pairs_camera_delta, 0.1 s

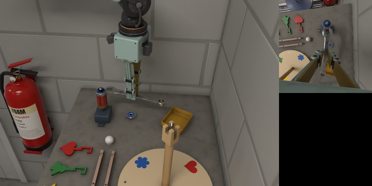R -24 -6 964, -2 78 63, 36 -58 73, 20. Base. Camera 756, 0 -78 -62

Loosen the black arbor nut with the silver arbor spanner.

position x=-9 y=-1 z=+0 rotation rx=-0.5 ry=+0.8 rz=+0.6 grip=-19 | base forward=+0 left=+0 turn_left=+0.0
